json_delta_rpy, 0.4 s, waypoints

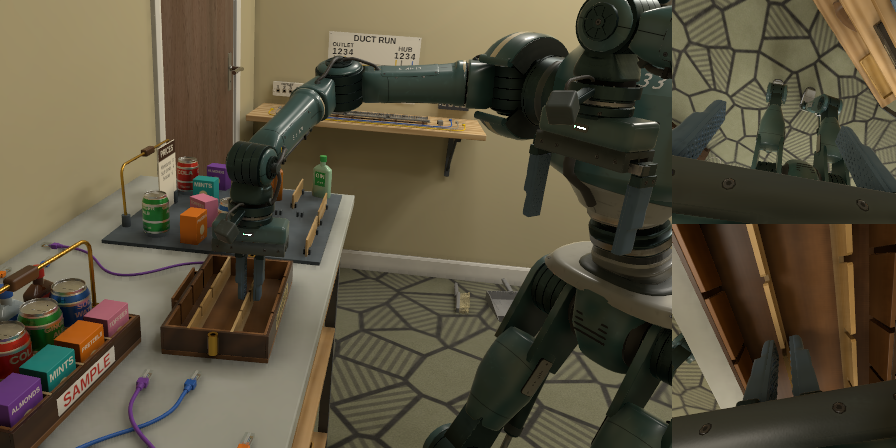R 536 -253 863, 0 -1 -100, 83 -55 0, 13. L 321 145 1092, 0 0 -100, 0 -100 0, 110. Base. Camera 868 539 1304, -49 -80 -35, -86 50 6

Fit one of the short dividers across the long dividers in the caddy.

{"right": {"position": {"x": -40.1, "y": -36.3, "z": 46.2}, "rotation": {"roll": 0.8, "pitch": -0.7, "yaw": 0.0}, "grip": 0.41}, "left": {"position": {"x": -0.1, "y": 0.0, "z": 0.1}}}
